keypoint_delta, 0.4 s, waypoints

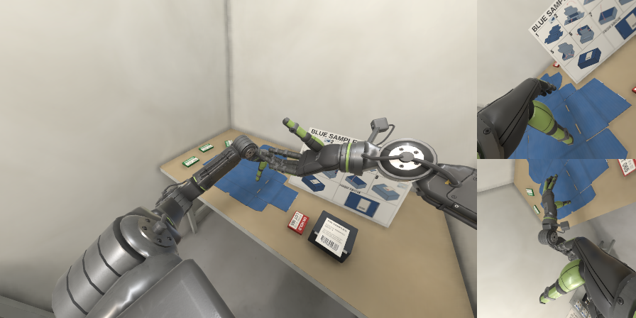R 99 195 346, -86 -29 42, -13 92 38, 96, tips 15 -12 123, 21 106 124, 4 106 125, -13 107 122, -28 104 102. L 123 466 542, 10 99 9, -71 14 -69, 96, tips 15 12 123, 21 -106 124, 4 -106 125, -13 -107 122, -28 -104 102. Base. Head 45 36. Camera 602, 0 59 81, 100 0 0

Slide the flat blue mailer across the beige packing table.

R498501503499500499500500499t500500500i500500500r500500500 L498501502501500500501500500 B493590525
